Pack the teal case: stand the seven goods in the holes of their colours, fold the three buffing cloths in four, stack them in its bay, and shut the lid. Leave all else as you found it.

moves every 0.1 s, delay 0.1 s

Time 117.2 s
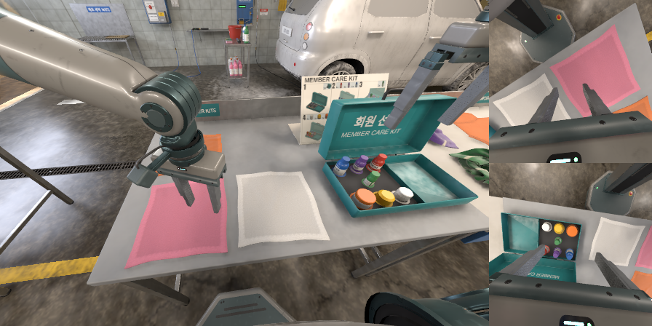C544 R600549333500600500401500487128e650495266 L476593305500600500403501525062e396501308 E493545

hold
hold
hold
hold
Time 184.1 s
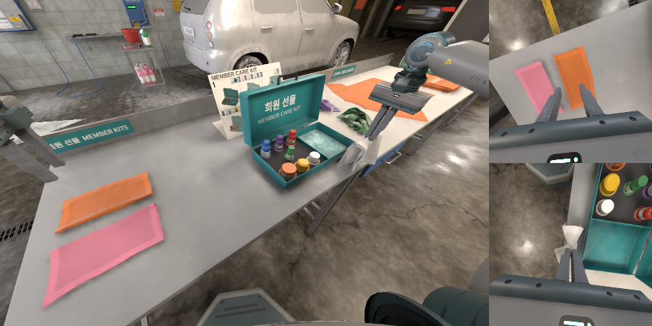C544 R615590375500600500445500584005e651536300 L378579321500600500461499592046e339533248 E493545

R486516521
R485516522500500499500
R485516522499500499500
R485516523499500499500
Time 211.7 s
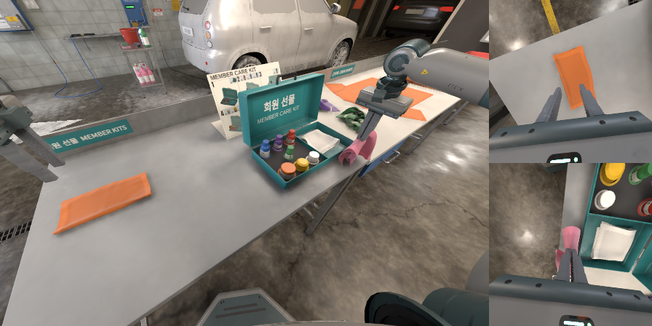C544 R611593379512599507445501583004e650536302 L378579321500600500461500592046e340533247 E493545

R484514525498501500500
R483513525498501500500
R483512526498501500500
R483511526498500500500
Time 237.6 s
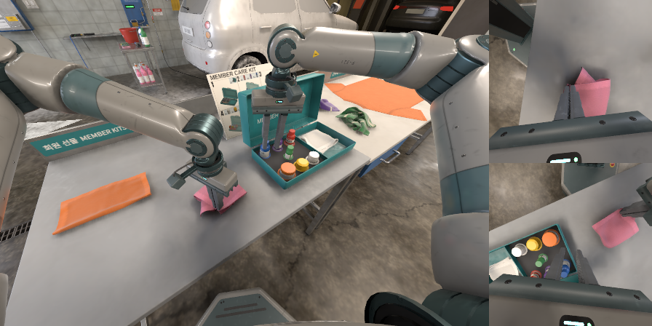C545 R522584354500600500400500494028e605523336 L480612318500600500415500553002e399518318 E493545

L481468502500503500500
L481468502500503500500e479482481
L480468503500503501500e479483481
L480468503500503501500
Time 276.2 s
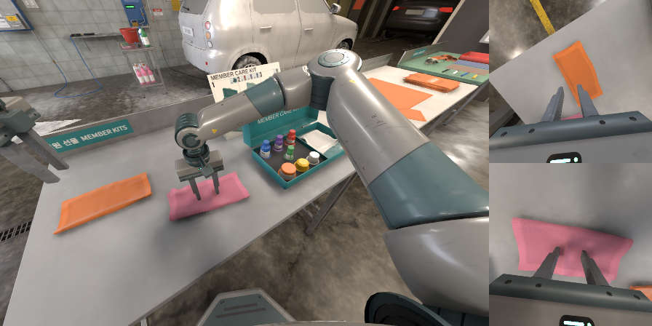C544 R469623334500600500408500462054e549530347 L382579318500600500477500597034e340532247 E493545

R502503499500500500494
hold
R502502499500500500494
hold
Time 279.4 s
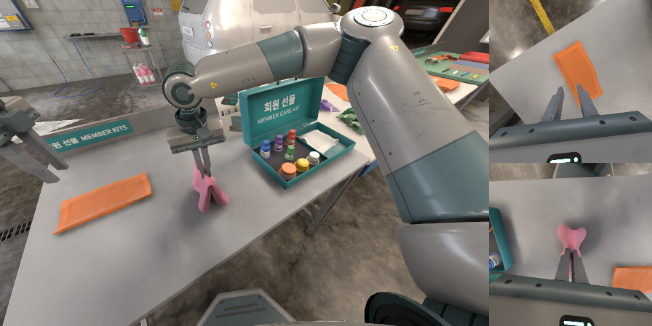C544 R472595334500600500408500461006e556514342 L382579318500600500477500597034e340531247 E493545

R505467499
R504473499e502486494
R503482499
hold
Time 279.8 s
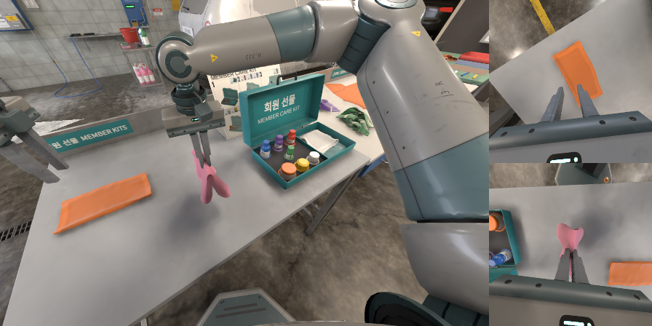C544 R473584334500600500408500461006e558509340 L382579318500600500477500597034e340531247 E493545

hold
R501499499
hold
hold
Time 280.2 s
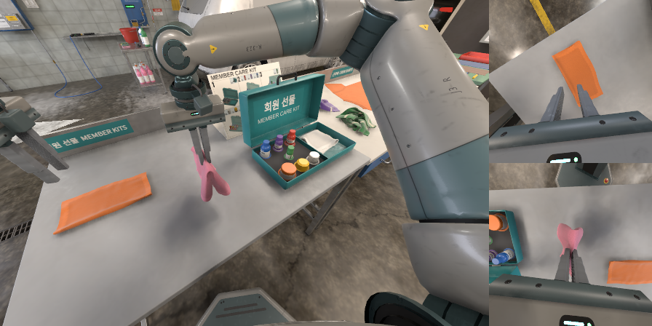C544 R474582334500600500408500461006e558507339 L382579318500600500477500597034e340531247 E493545

hold
hold
hold
hold
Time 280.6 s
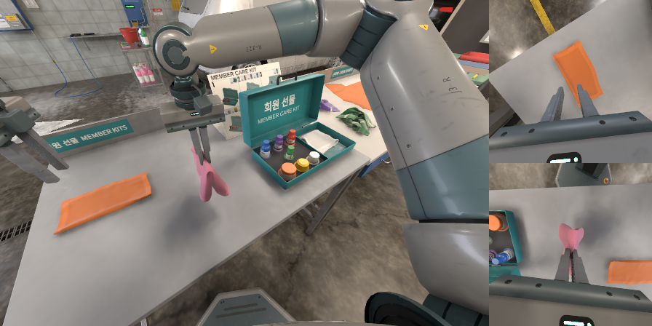C544 R473582334500600500408500461006e558507339 L382579318500600500477500597034e340531247 E493545

hold
hold
R510496500500503500500
R519493502500505500500
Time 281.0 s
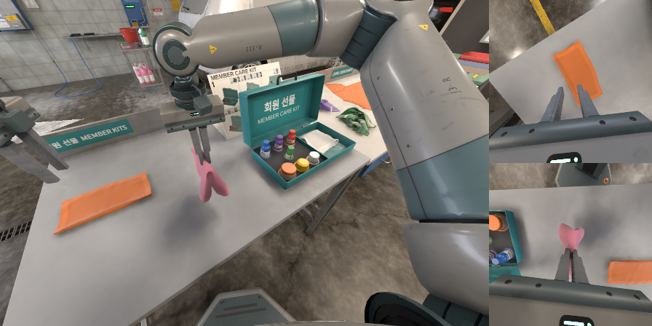C544 R473582334500600500408500461006e558507339 L382579318500600500477500597034e340531247 E493545

R533489504500509500500
R544486505500512500500
R552484505500515500500e549491491
R556485505500517500500e552491488
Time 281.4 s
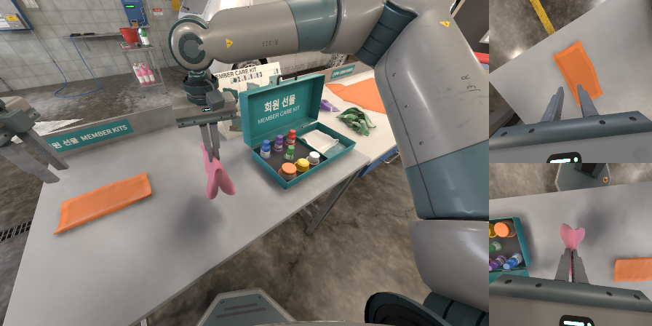C544 R482579336500600500405500469006e567506339 L382579318500600500477500597034e341531247 E493545

R558488505499518499500e554492486
R559491504499518499500
R559493504500518499500
R560494504500518500500
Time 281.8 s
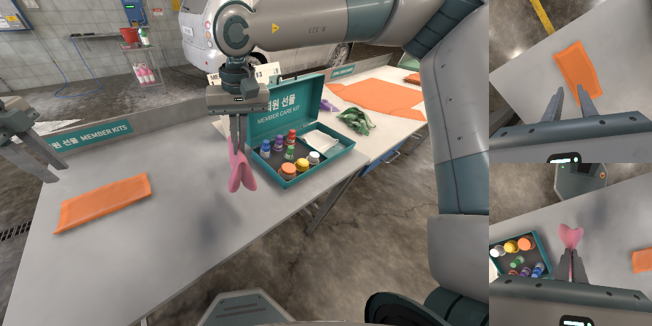C544 R500575338500600500401500488006e585503335 L382579318500600500477500597034e340531247 E493545

R559494504500518500500e554503480
R559494504500518500500e553504478
R559495504500518499500e550504476
R559496506500518499500e549507475
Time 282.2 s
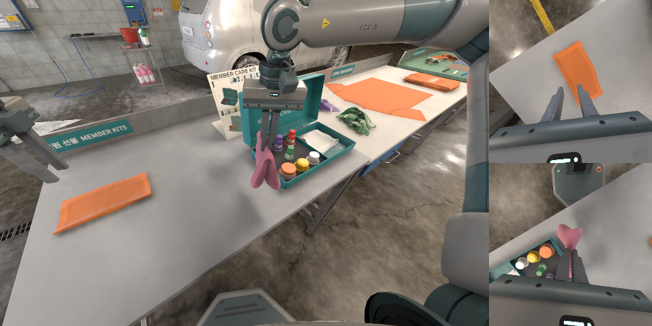C544 R521573340499600500401499511006e608504326 L382579318500600500477500597034e340531247 E493545

R559498509500517499500
R558499512500517500500
R558501513500517500500
R558502514500517500500e540516475
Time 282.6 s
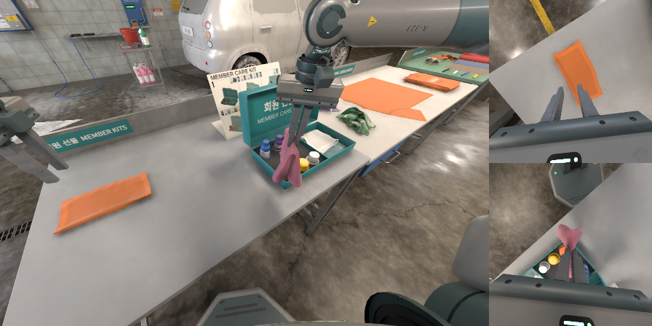C544 R538572343500600500404500528006e620507320 L382579318500600500477500597034e340531247 E493545

R558502515500517499500e536515475
R558501515500517499500e533515475 L501499499
R557501515500517499500e531517476
R557501515500517499500e529516476
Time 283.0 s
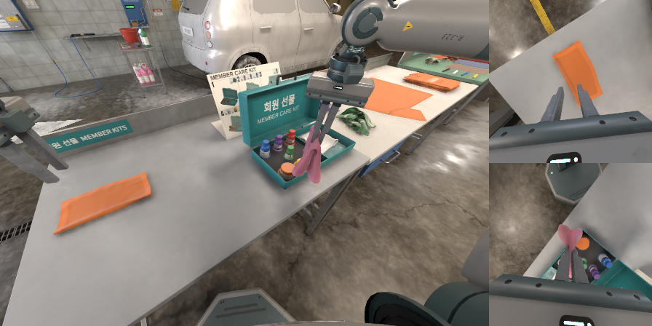C544 R557573349500600500411500546006e634512312 L382579318500600500477500597034e340531247 E493545

R557502515500517499500
R557502515500517499500
R556502515501516499500
R553503515501515500500
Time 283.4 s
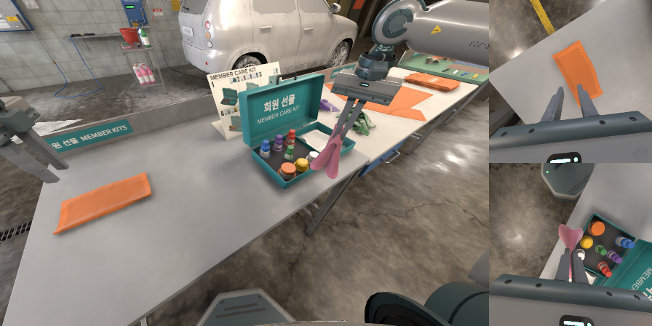C544 R578574355500600499423500564006e645520302 L382579318500600500477500597034e340531247 E493545

R548505515501513500500e514512485
R543506515500511500500
R539507516500509499500
R537507517500507499500
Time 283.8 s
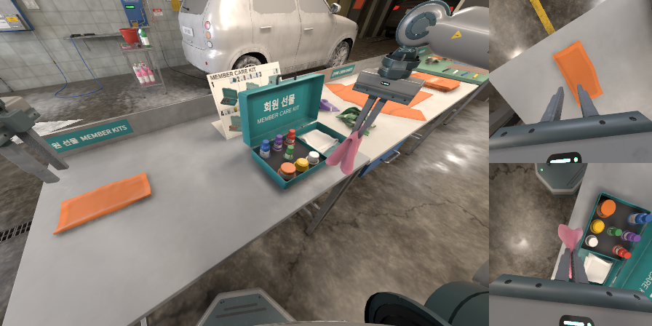C544 R592576360499600500432500573006e649523298 L382579318500600500477500597034e340531247 E493545

R536508517501507499500
R536508517501507499500
R536509517501507499500
R534511517500507500500
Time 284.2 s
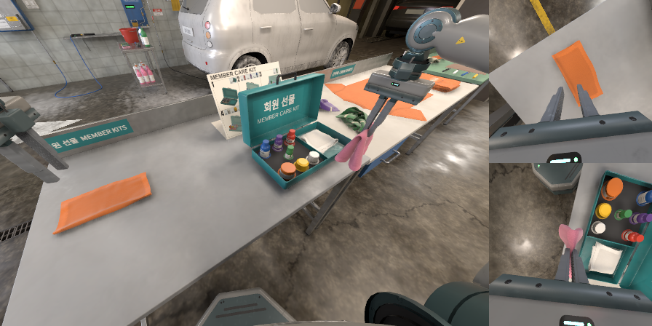C544 R604578366500600500438500579006e651526296 L382579318500600500477500597034e340531247 E493545

R529515515500506500500
R522519513e500504502
R514520510501503499500
R507519506
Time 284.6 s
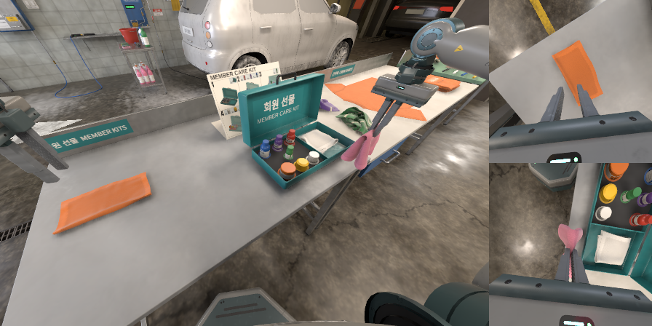C544 R614584372500600499444500583006e651529296 L382579318500600500477500597034e340531247 E493545

R502513503
hold
hold
hold
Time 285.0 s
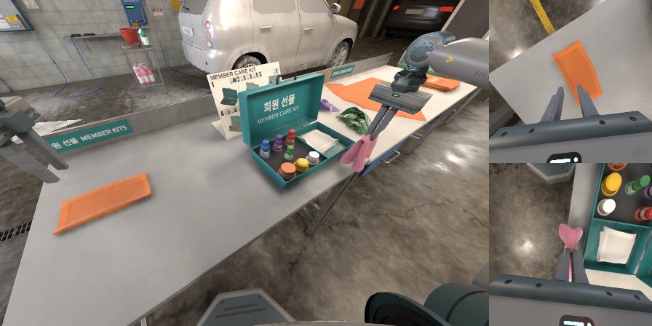C544 R615589373500600500445500583006e652530296 L382579318500600500477500597034e340531247 E493545

hold
hold
hold
R499498499
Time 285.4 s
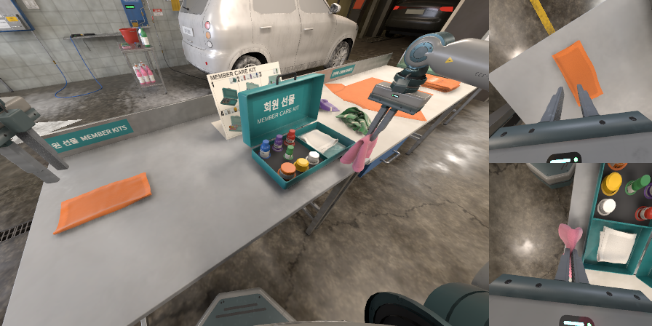C544 R615589373500600500445500583006e652530297 L382579318500600500477500597034e340531247 E493545

hold
hold
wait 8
R497504504
R493510508
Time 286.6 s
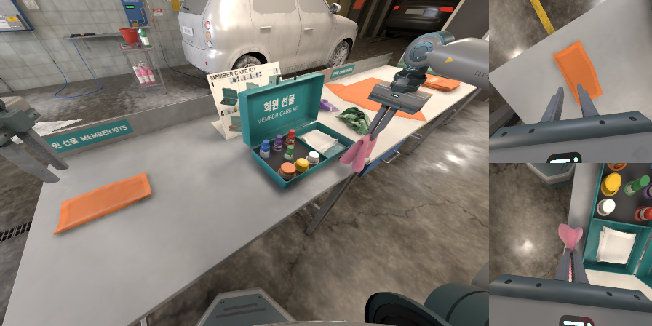C544 R615589374500600500445500583006e651530297 L382579318500600500477500597034e340531247 E493545

R490515513
R489517516
R488516518
R487515519500501500500
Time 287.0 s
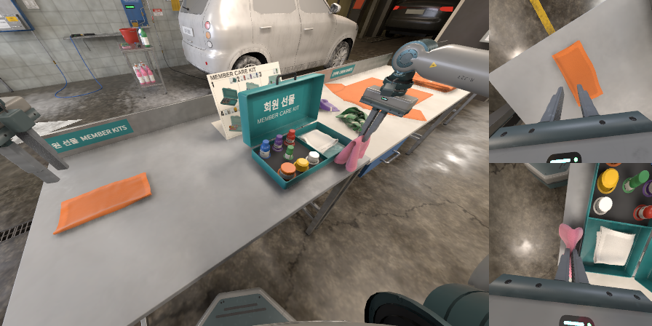C544 R612593378500600500445501583006e649530300 L382579318500600500477500597034e340531247 E493545

R486512520499501499500
R485511521
R485510522499500499500
R486510522499500499500
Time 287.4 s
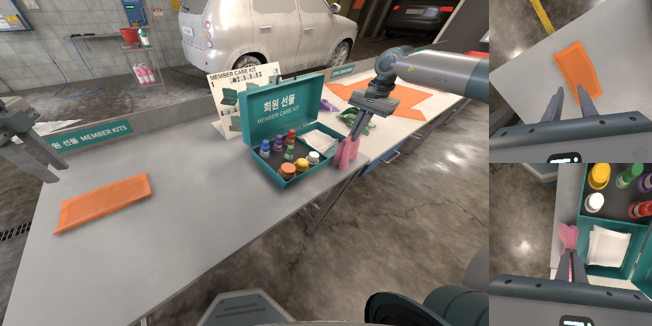C544 R607598385501600498445502584006e644530308 L382579318500600500477500597034e340531247 E493545

R486509522499500499500
R485508522499500499500e475497526
R485507522499500499500
R485506522499500499500
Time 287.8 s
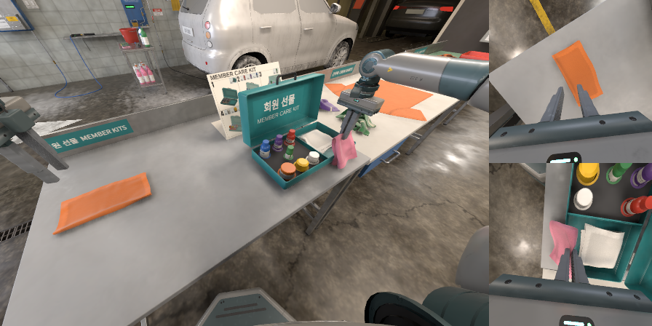C544 R602602393502600496445504583006e635530317 L382579318500600500477500597034e340531247 E493545

R485506522499500499500
R485506522499500499500
R485506522499500499500
R486506521499501499500
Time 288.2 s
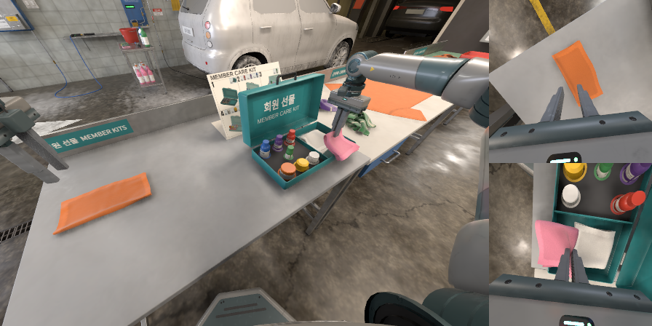C544 R598604400503600495445506583006e629530323 L382579318500600500477500597034e340531247 E493545

R487506520499501499500
R487507519
R488508518499500499500
R488509517
